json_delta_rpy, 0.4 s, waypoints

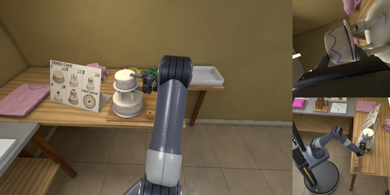R 561 -264 240, 87 50 -1, -1 0 -100, 75. Base. Camera 6 98 693, 57 -48 -66, -64 -77 0

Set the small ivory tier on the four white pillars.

{"arm": {"position": {"x": -0.1, "y": 0.8, "z": -13.9}, "rotation": {"roll": 0.5, "pitch": -1.0, "yaw": -0.5}, "grip": 0.55}, "base": {"forward": -0.1, "left": 0.1, "turn_left": 0.0}}
